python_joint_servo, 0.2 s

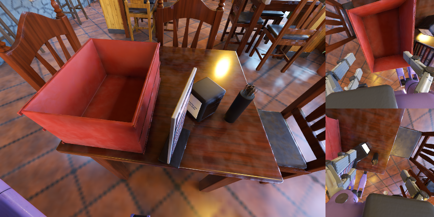R joints 154 73 -102 75 -64 102 -148, 651 -249 1135, 0 0 -100, 0 -100 0, 128. L joints 157 86 -99 90 -65 105 -144, 580 289 1140, 1 0 -100, -1 -100 0, 128. Torso joints 319. Camera 207 10 1236, 60 8 -80, 13 -99 0
right.servo_j([2.696, 1.276, -1.776, 1.301, -1.113, 1.774, -2.584])
right.gripper.move(0.128)
left.servo_j([2.743, 1.501, -1.725, 1.573, -1.133, 1.830, -2.510])
left.gripper.move(0.128)
torso.move(0.319)

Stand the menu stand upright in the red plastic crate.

right.servo_j([2.694, 1.276, -1.776, 1.302, -1.113, 1.772, -2.584])
left.servo_j([2.719, 1.512, -1.646, 1.708, -1.124, 1.798, -2.399])
left.gripper.move(0.088)
torso.move(0.320)
